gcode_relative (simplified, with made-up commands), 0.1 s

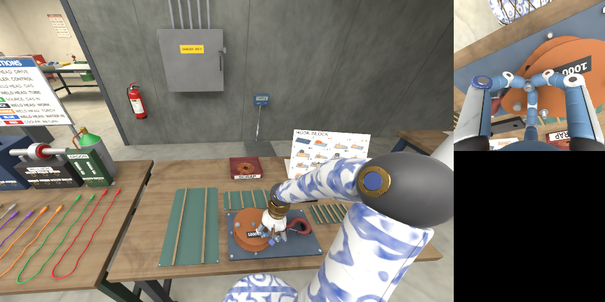R 366 -28 66, 0 0 -100, 76 65 0, 15, tips 0 -16 133, 15 3 133, -10 12 132. Base. Camera 27 150 743, 80 0 -60, -1 -100 0

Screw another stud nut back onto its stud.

G91 G1 X0.0 Y0.0 Z0.0 A0.2 B0.0 C-7.4 S0.0
M100 (index) -0.1 1.2 0.2
M100 (middle) -0.8 -0.9 -0.1
